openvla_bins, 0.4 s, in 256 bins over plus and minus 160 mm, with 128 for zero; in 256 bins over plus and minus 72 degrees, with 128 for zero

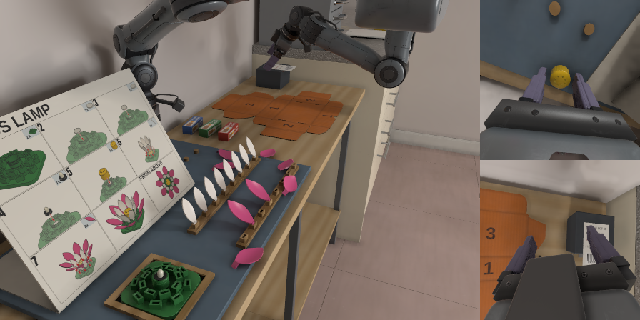R 113 -383 1567, -47 52 71, 19 -72 67, 94. L -237 -17 1067, 0 89 46, -16 45 -88, 48. Base. Camera 512, 0 -89 -46

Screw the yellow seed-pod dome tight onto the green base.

128 128 128 128 128 128 255 128 128 128 128 128 128 82 128 128 128
